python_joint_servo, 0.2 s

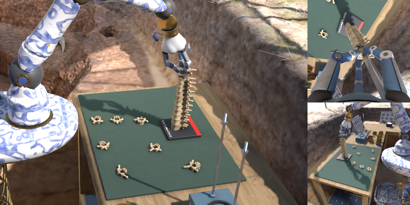R joints 15 26 27 91 -18 48 19, 613 47 286, 31 0 -95, 95 -1 31, 19, tips 0 -7 146, 19 11 146, -20 11 146. Torso joints 575. Base. Camera 47 -1475 1110, 25 82 -52, 96 -26 6
arm.servo_j([0.254, 0.448, 0.471, 1.596, -0.322, 0.844, 0.336])
arm.gripper.move(0.019)
arm.move_thumb(0.000, -0.007, 0.146)
arm.move_index(0.019, 0.011, 0.146)
arm.move_middle(-0.020, 0.011, 0.146)
torso.move(0.575)
base.move(0.000, 0.000, 0.000)

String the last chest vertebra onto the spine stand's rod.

arm.servo_j([0.246, 0.464, 0.459, 1.623, -0.335, 0.801, 0.349])
arm.gripper.move(0.004)
arm.move_thumb(0.000, 0.002, 0.141)
arm.move_index(0.005, 0.004, 0.139)
arm.move_middle(-0.005, 0.004, 0.139)
